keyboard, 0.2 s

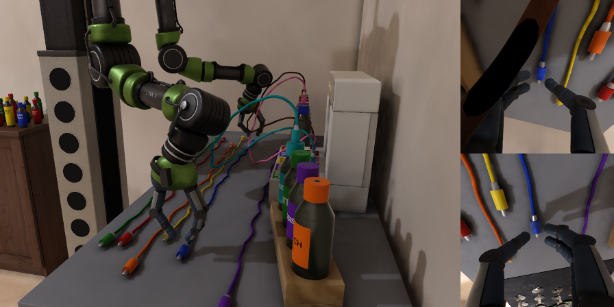R -94 344 613, 10 99 -13, 97 -12 -22, 22, tips 0 -20 146, 12 19 147, -12 19 147. L 95 343 1430, 19 98 7, -96 17 22, 23, tips 0 21 146, 12 -19 147, -12 -19 146. Base. Camera 396, 0 29 96, 100 0 0

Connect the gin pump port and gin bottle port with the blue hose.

-
